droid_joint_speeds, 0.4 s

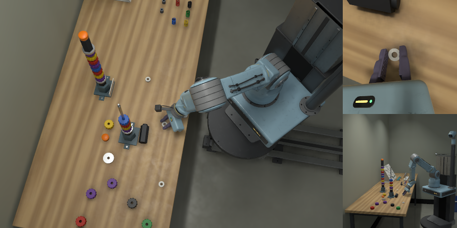R joints -1 52 -26 141 -1 -60 -137, 474 -148 726, 61 -19 -77, -32 -95 -1, 23. Torso joints 444. Base. Camera 760 268 2211, -21 -27 -94, -80 60 1

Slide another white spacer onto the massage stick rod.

[-0.02, -0.10, -0.03, 0.02, -0.07, 0.09, -0.01, 0.83, 0.000, 0.000, 0.000, 0.000]
